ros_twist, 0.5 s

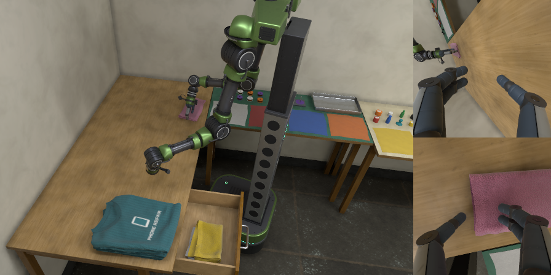R 465 -136 795, 9 -5 -99, 12 -99 6, 57, tips 0 -38 145, 12 36 146, -12 36 146. L 387 410 877, 16 -82 -56, 20 58 -79, 51, tips 0 35 145, 12 -34 147, -12 -33 146. Base. Camera -242 1482 2113, 25 -72 -65, -93 -37 5

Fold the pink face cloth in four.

right_twist: {linear: {x: 0.001, y: -0.003, z: -0.022}, angular: {x: 0.00, y: 0.00, z: 0.00}}
right_gripper: {position: 0.051}
right_thumb: {thumb_x: 0.000, thumb_y: 0.008, thumb_z: 0.000}
right_index: {index_x: 0.000, index_y: -0.006, index_z: 0.000}
right_middle: {middle_x: 0.000, middle_y: -0.006, middle_z: 0.000}
left_twist: {linear: {x: 0.000, y: 0.000, z: 0.000}, angular: {x: 0.00, y: 0.00, z: 0.00}}
left_gripper: {position: 0.052}
left_thumb: {thumb_x: 0.000, thumb_y: 0.000, thumb_z: 0.000}
left_index: {index_x: 0.000, index_y: 0.000, index_z: 0.000}
left_middle: {middle_x: 0.000, middle_y: 0.000, middle_z: 0.000}
cmd_vel: {linear: {x: 0.000, y: 0.000}, angular: {z: 0.000}}
